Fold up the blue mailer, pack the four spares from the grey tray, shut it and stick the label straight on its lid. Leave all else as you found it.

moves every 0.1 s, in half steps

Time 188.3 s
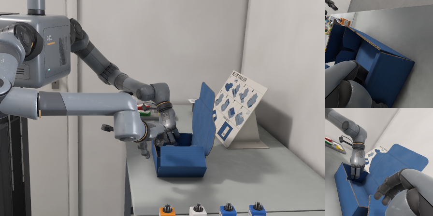C516 R499613546517589542550455574046t517516624i526578625m506578625r487541567e395566498 L519640627545589510505487599004t517462623i525440623m506443622r486457556e442587712

R502528469512454479500t500499500i500500499m500499500 L497512502501510502500
R501556477517466483500t500499500i500501500 L495512504501510502500
R499580488518482487500m500501500 L495512504501510502500
R498576497515492494500 L495512504501510502500t500480492i499511497m500504499
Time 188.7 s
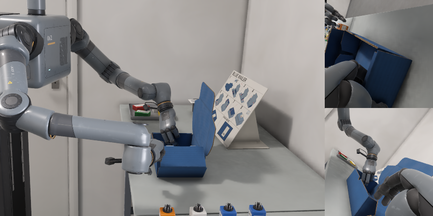C516 R499626542517579559522439576046t517516624i526578625m506578624r487541567e405578507 L519640627546589506512487598004t518462623i525439623m506443622r486457556e443586713

R499556498510498497500 L495512504501510502500
R501530502506500498500
L495512504501504504500
hold
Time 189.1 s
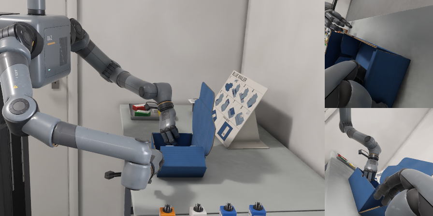C516 R499631542518576562521435573046t517516624i526578625m506578625r487541567e409582512 L519640627545589504515487598004t518462623i525439624m506443623r486457556e444585713

L495512504501502502500
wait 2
R500500500
L498512501t501472487i499517493m500508496
L500512500t501470485i499518492m500509495
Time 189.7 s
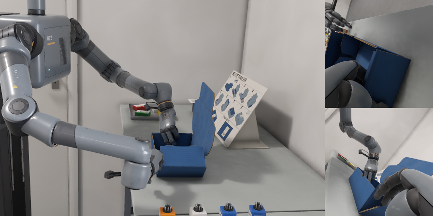C516 R498631542518576562521436574046t517516624i526578625m506578625r487541567e408581512 L519640627546589504516488598004t518462623i525439624m506444623r486457556e444585713

L503510500501500502500m500509495
L506510501500500503500t501469485
L506510501500502503500
L503510500501506502500
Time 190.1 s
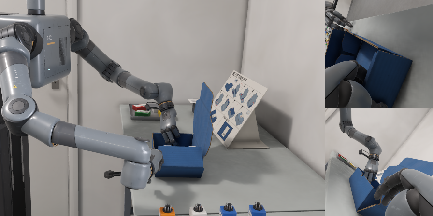C516 R498631542518576562521436574046t517516624i526578625m506578625r487541567e408581512 L519640627545589504516488598003t517462623i525440623m506444622r486457556e444585713

L501510502501510502500
L500510503501510502500
L500510503501510502500
L500510503501508502500
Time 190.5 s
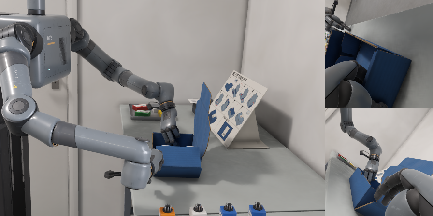C516 R498631542518576562521436574046t517516624i526578625m506578625r487541567e408581512 L520640627545589501521488597003t518462623i525440624m506444622r486457556e445583713

hold
hold
L500510503501502502500
hold
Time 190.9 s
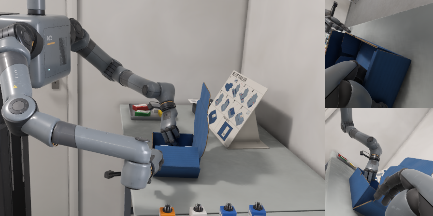C516 R498631542518576562521436574046t517516624i526578625m506578625r487541567e408581512 L520640627545589500523488597003t518462623i525440624m506444622r486457556e446583713

hold
L498506501
L498502501501502502500
L498502501501506502500
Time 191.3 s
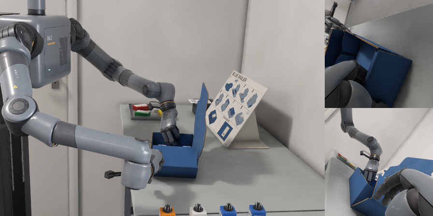C516 R499631542518576562521436574046t517516624i526578625m506578625r487541567e408581512 L520640627545589500523488596003t517462623i525440624m506444622r486457556e446583713

L497502502500508500500t500470485
L497502502500508500500
L497502502501508502500
L496502501501508502500
